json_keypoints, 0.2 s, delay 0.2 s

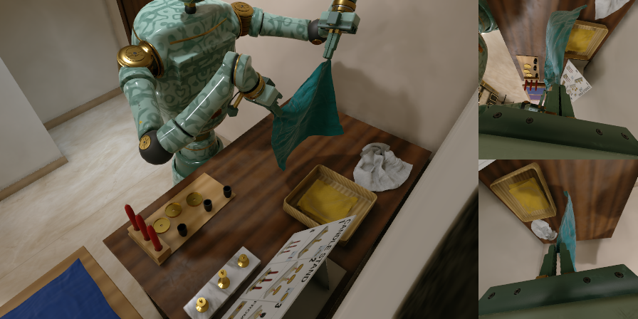R 486 -55 356, 23 55 -80, -97 12 -20, 8. L 497 185 445, 14 -59 -80, 98 0 18, 1. Base. Camera 897 -651 897, -48 50 -72, 74 67 -2
{"right": {"points": [457.8, -120.8, 452.8, 499.4, -56.6, 359.3, 471.9, -53.3, 353.5]}, "left": {"points": [479.4, 255.4, 540.5, 507.3, 184.8, 446.9, 486.3, 184.9, 443.0]}, "base": [0.0, 0.0, 0.000]}

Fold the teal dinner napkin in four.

{"right": {"points": [481.2, -127.5, 503.1, 516.5, -82.9, 396.6, 489.9, -82.5, 391.4]}, "left": {"points": [484.1, 263.4, 502.3, 513.0, 197.0, 406.1, 493.4, 196.9, 402.3]}}
